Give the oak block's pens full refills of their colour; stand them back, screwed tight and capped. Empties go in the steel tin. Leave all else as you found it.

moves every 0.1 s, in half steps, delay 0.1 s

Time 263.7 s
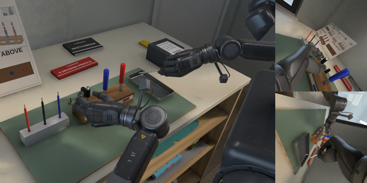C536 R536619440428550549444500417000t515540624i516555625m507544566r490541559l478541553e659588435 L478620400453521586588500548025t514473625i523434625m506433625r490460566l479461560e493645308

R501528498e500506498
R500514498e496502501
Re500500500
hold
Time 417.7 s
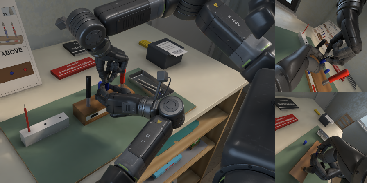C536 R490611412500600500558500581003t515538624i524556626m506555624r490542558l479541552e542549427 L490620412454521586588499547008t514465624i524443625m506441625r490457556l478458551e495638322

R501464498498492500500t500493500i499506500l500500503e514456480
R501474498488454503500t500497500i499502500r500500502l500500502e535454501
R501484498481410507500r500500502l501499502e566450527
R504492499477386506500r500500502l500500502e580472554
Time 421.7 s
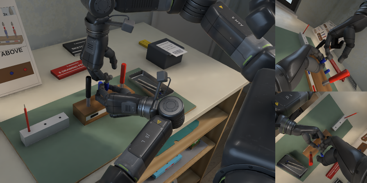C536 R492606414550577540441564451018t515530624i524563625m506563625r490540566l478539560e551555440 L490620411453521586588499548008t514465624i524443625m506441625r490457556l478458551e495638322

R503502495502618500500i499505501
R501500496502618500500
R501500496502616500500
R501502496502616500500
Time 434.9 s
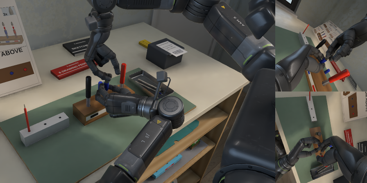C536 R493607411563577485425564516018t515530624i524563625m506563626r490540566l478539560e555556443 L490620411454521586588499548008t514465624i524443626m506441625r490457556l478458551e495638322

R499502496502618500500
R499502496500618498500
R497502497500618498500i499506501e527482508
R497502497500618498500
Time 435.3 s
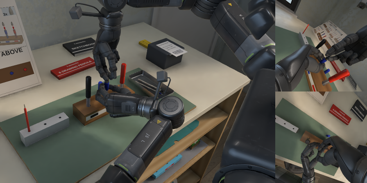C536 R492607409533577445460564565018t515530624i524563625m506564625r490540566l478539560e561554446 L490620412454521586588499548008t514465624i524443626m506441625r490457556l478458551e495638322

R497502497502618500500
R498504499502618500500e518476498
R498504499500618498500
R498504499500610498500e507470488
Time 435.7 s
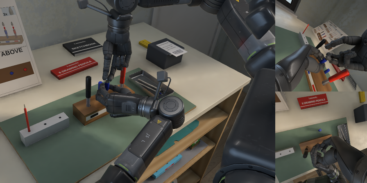C536 R489607409482577438520564574019t515530624i524563625m506564625r490540566l478539560e566549447 L490620412454521586588499547008t514465624i524443625m506441625r490457556l478458551e495638322

R498504500500574498500m501503502
Lt502482493i497510496
hold
R500504500500504500500i500507501m501502501
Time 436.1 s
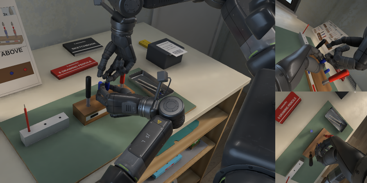C536 R488607409455577454554564554018t515530624i523562625m506565626r490540566l478539560e567545445 L490620411454521586588499547008t514466624i524443625m506441625r490457556l478458551e495638322

hold
Rm501502501
Rm502501501
R500496498i501508502
R500486498
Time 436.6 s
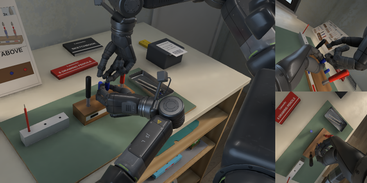C536 R488607409454576455555564554018t515530624i523562625m506564626r490540566l478539560e567545445 L490620411454521586588499547008t514466624i523443625m506441625r490457556l478458551e495638322

R500478498
R500476500
R502480500500476500500m500497499
R503490497500434500500i499500500
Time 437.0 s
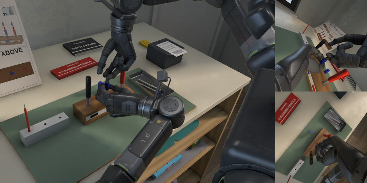C536 R487604409454577455555564553022t515530624i525569627m508566627r490540566l478539560e568544444 L490620412454521586588499548008t514466624i523443625m506442625r490457556l478458551e495638322

R503498497500400500500i499496499m499498498e487524507
R501498498500388500500i500494499
R503498497500386500500i500495499m499499499
R505500497500384500500e473526499
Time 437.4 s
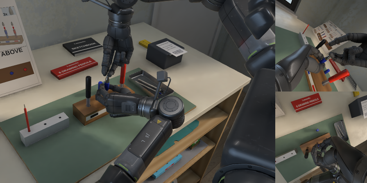C536 R489603409487576437516565575020t515530624i524566626m507563625r490540566l478539560e566548446 L490620411454521586588499548008t514465624i523443625m506442625r490457556l478458551e495638322

R503500497500384502500
R504498499500384502500
R504498499500386500500e468516487
R502498500500386500500
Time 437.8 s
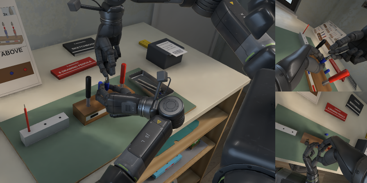C536 R492603409537576447456564563019t515530624i524564625m506563625r490540566l478539560e560553445 L490620411453521586588499548008t514465624i523443625m506442625r490457556l478458551e495638322

R502498500500386500500
R502498500500386500500e469510483
R502500501500386500500 Lt501482494i499509497m500509496
R500498500500386500500
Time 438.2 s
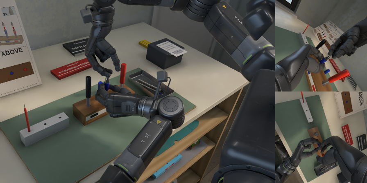C536 R493603412564576490425565512019t515530624i524564625m506563625r490540566l478539560e554556442 L490620411454521586588499548008t514465624i523443625m506442625r490457556l478458551e495638322

R500500500500386500500e485508491
R498498500498386500500
R498498500498386500500
R498500499500386500500e496510501
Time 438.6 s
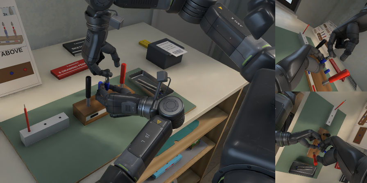C536 R492603414552576539439564454018t515530624i524564625m506563625r490540566l478539560e550557440 L490620411454521586588499548008t514465624i524443625m507442625r490457556l478458551e495638322

R498498499500386500500
R498498499500386500500
R498498499500386500500e511508512
R497500497500386500500
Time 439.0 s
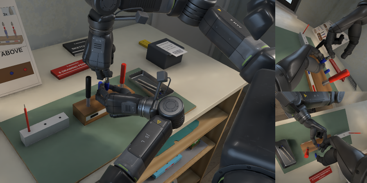C536 R490603415508577564491564424018t515530624i524564625m506563625r490540566l478539560e550560441 L490620411454521586588499548008t515465624i524443625m507442625r490457556l478458551e495638322

R499498494500386500500
R499500496500384498500e519514518
R499502496500386498500
R499510494500384500500
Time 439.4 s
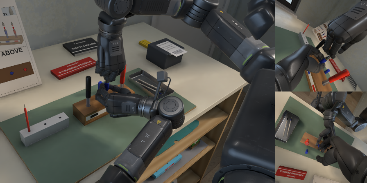C536 R487604414454577545555564446018t515530624i524564625m506563625r490540566l478539560e555562445 L490620411454521586588499548008t515465624i524443625m507442625r490457556l478458551e495638322

R499516494500406500500
R499518496500450500500
R500516498500506500500m500501501
R500510500500558500500e487492491 L501496498500500502500
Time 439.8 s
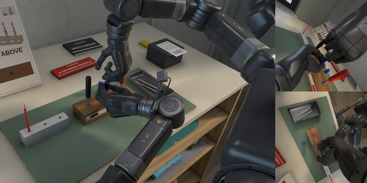C536 R486606413438577516574564480018t515530624i524563625m506562624r490540566l478539560e558566448 L490620411454521586588499548008t514465624i524443625m507442625r490457556l478458551e495638322

R500506500501590498500m501503502e479482483
R500504502501604498500m501504502 L501496498
R502506500500606500500i500504501m501504502 L501496498500500500500
R502512501500608502500m501504501
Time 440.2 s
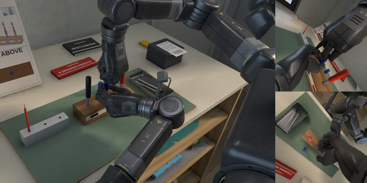C536 R487607414455577545555564446016t515530624i524560625m506562625r490540566l478539560e554564445 L490620411453521586588500548008t514465624i524443625m507441625r490457556l478458551e495638322

R504516501502610501500i500505501e480496485
R504518501502612500500i500507502m501505502e484496487
R504518499502614500500i500509502e487496489
R504516499502618500500i500511502m502507503e490500492
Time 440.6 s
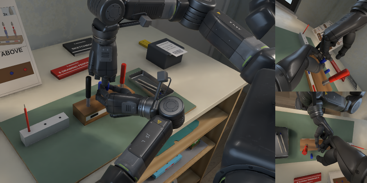C536 R489609415497577564504564423014t515530624i524558624m506560624r490540566l478539560e551563442 L490620411453521586588500548008t514465624i524443626m507441625r490457556l478458551e495638322

R504514499502622500500i500513503e495498495
R506510499502624500500i500516504m503506502e500494498 L501496498
R505508497502622500500i500517504e507498504
R505508497502624500500i500516503e508498506
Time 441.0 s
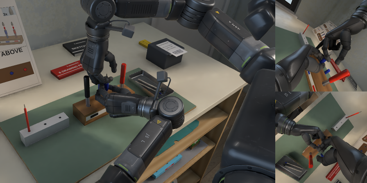C536 R492609414545577545446564445016t515530624i523558624m506565625r490540566l478539560e550561441 L490620411453521586588500548008t514465624i524442626m507441625r490457556l478458551e495638322

R503508495501598498500i499515502m503502501e510496506
R501508498501554498500i499516503m503501502
Ri499517503m503500501 Lt502484495i498512496m499510495
Rm502499501
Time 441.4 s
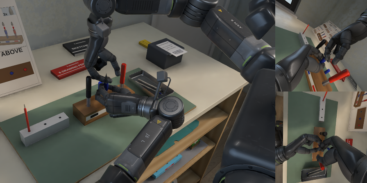C536 R493609413563577509424564488018t515530624i524560625m506567626r490540566l478539560e552560443 L490620411453521586588500548008t514464624i524441626m507440626r490457556l478458551e495638322

Ri499517503m502498500
R501510498500506498500i499517502m502497499
R501508498500530498500i499518502
R501506498501554498500m502496499
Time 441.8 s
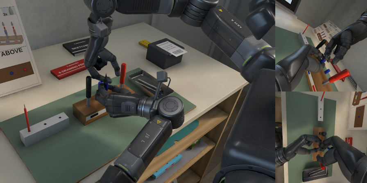C536 R493609412563577507423563491019t515530624i524561625m506567627r490540566l478539560e552560443 L490620411453521586588500548008t514464624i525441626m506440626r490457556l478458551e495638322

R501500496501566496500i498519502m502496499
R501494496500568498500m502495499
R499488496500566498500i498519502m502494498e511486503
R497482497502564500500m502493498 Li496513494
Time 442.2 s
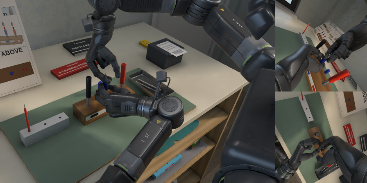C536 R493608411561577479427564524020t515530624i523564626m506566627r490540566l478539560e555560444 L489620412453521586588500548008t515464624i525441627m506440626r490457556l478458551e495638322

R499480496502560500500
R498478499502558500500i499512501
R496476499500546500500i499509500
R496478501502534501500i499506500 Lt500484494i499512496
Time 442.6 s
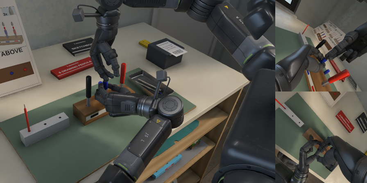C536 R493605409548576456444565551022t515530624i523573627m508561625r490540566l478539560e558556445 L489620412453521586588500548008t516465624i523441626m506441625r490457556l478458551e495638323

R496484501502520501500i499502500m501500499
R496488501i499500500
Ri500498500m500502500
Ri500498500m500504502
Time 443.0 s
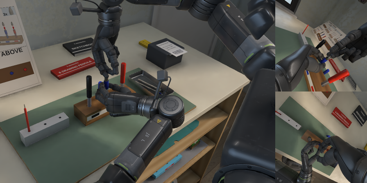C536 R493603409544576452448565556020t515530624i522571626m508559623r490540566l478539560e559556445 L490620412453521586588500548008t516466624i524443626m506442625r490457556l478458551e495638323

Ri500497500m499505502 Lt499482493m500508496
Ri500497500
R500494498500500502500t500498501i501499500m500506501 Lt500488496i499506498m500505498
R498480499503494505500t500498500i501499499m499504500 Lt500497500i500501500m499501500
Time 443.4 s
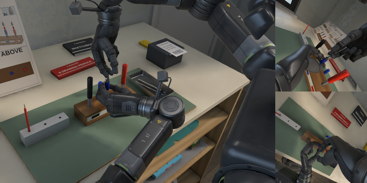C536 R492603410544576453448565556021t515530624i523568626m507564625r490540566l478539560e559555445 L490620411453521586588500548008t515466624i524444625m507442624r490457556l478458551e495638322

R496470499510486516500i501499499m499502500 Lt500501500i500499500m499499500
R491474504518470532500i500498499e527482508 Lt500501500i500498500m500499500
R489484507528456547500m500499500e544486518 Lt500501500i500498500m500498500
R488490511533446556500e551496524 Lt500502500i500497500m500497500
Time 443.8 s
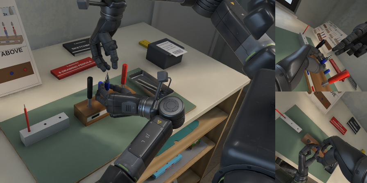C536 R491599411537587466431550552023t515528624i524566625m506567625r490540566l478539560e561553446 L490620411453521586588500548012t515468625i524441626m506441625r490457556l478458551e495638322

R489492513533442558500 Lt500506500i500492500m500492500r500501502l500501501
R489498521528436553500 Lr501503503l501502505
R489506532519428545500 Lt500503500m500496501r500502506l500501504
R488518544509422527500 Lr500501504l501502504
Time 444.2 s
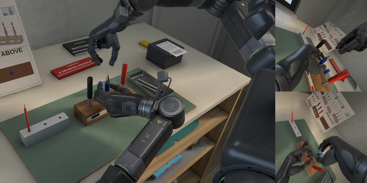C536 R487599416508600496403509521023t515528624i523566625m506566625r490540566l478539560e573555452 L490620411453521586588500548025t515473625i524434626m506433625r490459558l478460553e495638322

R491526554503420512500e531556523 L501498496l500501504
R489536556501420504500e512556516 L506496484r500500502l501501504
R491546554500420502500e490572511 L515492469r500500502l500499503e507514488
R495566538500436500500 L519490462r500500502l501500502e518526483
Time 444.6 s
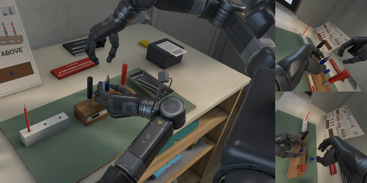C536 R484605427500600500406500467023t515528624i523566625m506566625r490540566l478539560e580566457 L491620410453521586588500548025t515473625i524433626m506434626r490460562l478461558e495638322

R499580519500454500500 L518488465r500500502e527530483
R501570504500472500500 L512492474r500500502e519522487
R502552500500484500500 L507496488r500500502e509510496
R501528498
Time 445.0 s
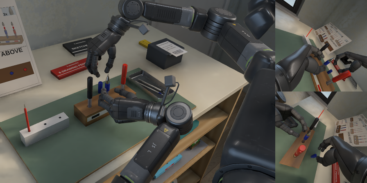C536 R484619432500600500420500441023t515528624i523566625m506566625r490540566l478539560e578578458 L494618404453521586588500548025t515473625i524433626m506434626r490460565l479461560e498643318

hold
hold
hold
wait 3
R500512498
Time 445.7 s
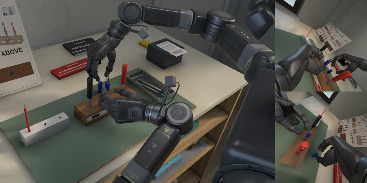C536 R484622432500600500421500439023t515528624i523566625m506566625r490540566l478539560e577580458 L494618404453521586588500548025t515473625i524433626m506434626r490460566l479461560e499643318

R498528500
R498540500
R500540500500498502500
R500534498
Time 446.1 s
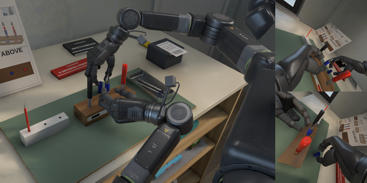C536 R483628432500600500421500439023t515528624i523566625m506566625r490540566l478539560e577582458 L494618404453521586588500548025t515473625i524433626m506434626r490460566l479461560e499643318

R501526498
R501514498
R501504498
hold
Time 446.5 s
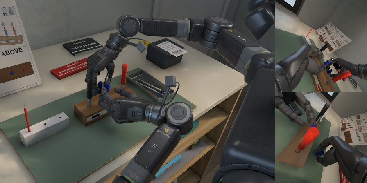C536 R484633432500600500421500439023t515528624i523566625m506566625r490540566l478539560e578586458 L494618404453521586588500548025t515473625i524433626m506434626r490460566l479461560e499643318

hold
Rt500504500i500496500m500495500
hold
Ri500496500m500495500
Rt500503500i500495500m500495500
Rt500503500m500495500
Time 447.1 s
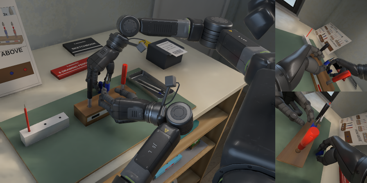C536 R484633432500600500421500439015t515531624i523562625m506561625r490540566l478539560e578586458 L494618404453521586588500548025t515473625i524433626m506434626r490460566l479461560e499643318

Rt500503500i500495500m500495500
Rt500499500i500495500
Ri500495500m500500499
Rt500505498i500499499m500497498
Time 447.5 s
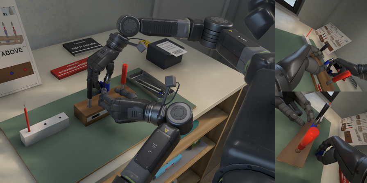C536 R483633432500600500421500439010t515532624i524556626m506557626r490540566l478539560e578586458 L494618404453521586588500548025t515473625i524433626m506434626r490460566l479461560e499643318

Rt501515496i499497498m500494497r500501498l501501498
Rt502519494i499495497m499492496r500500497
Rt501516495l501501497
R500488498i498493497m499491496r500500497
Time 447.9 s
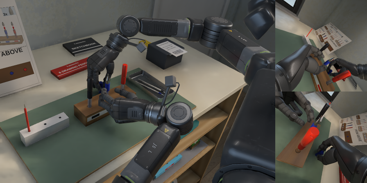C536 R483633432500600500421500439007t516535624i524556625m506556625r490541564l479540558e578586458 L494618404453521586588500548025t515473625i524433626m506434626r490460566l479461560e499643318

R500468498r500500497l500500498
R499442496l500500498
R501418496500502500500m500492497r500500497l500500498e496462499
R501402498500514500500
